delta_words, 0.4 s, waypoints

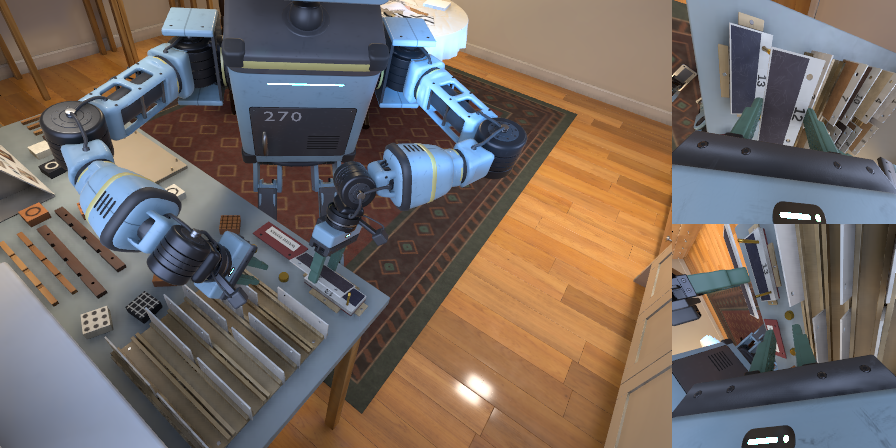R -105 642 479, 45 77 45, -47 63 -61, 24. L 29 670 514, -22 94 -27, -59 -35 -73, 57. Base. Camera 767, 6 71 70, 100 -8 0

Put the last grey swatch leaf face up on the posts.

R left 109 down 25 near 21 tipnear 25 cw 4 tipleft 8 L right 31 down 20 away 19 tipaway 15 tipright 12 close 6 B500500500
